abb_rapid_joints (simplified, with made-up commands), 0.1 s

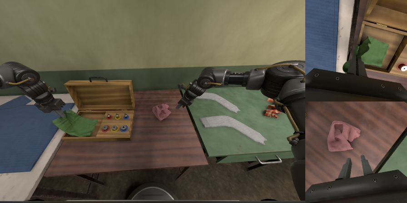R joints 97 30 -115 90 -49 3 -80, 619 -186 100, 22 27 -94, 78 -62 0, 29. L joints 113 58 -131 82 -71 15 -68, 510 552 135, 0 0 -100, 1 -100 0, 3. Torso joints 753. Base. Head 0 45. Camera 132 0 632, 71 0 -71, 0 -100 0
T_ROB_R: MoveAbsJ [97.2,30.4,-114.7,90.3,-49.1,2.7,-80.2], v10, fine, tool0;
T_ROB_R: g_MoveTo 29.0;
T_ROB_L: MoveAbsJ [112.9,57.9,-131.1,81.6,-70.5,14.8,-67.6], v10, fine, tool0;
T_ROB_L: g_MoveTo 3.0;
Set_torso [753.1];
Set_base [0.0,0.0,0.0];
Set_head [0.0,44.9];

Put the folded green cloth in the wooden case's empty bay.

T_ROB_L: MoveAbsJ [112.7,58.1,-130.3,84.4,-70.4,13.6,-65.1], v150, fine, tool0;
T_ROB_L: g_MoveTo 0.0;
Set_base [0.1,0.0,0.0];
Set_head [0.1,45.0];
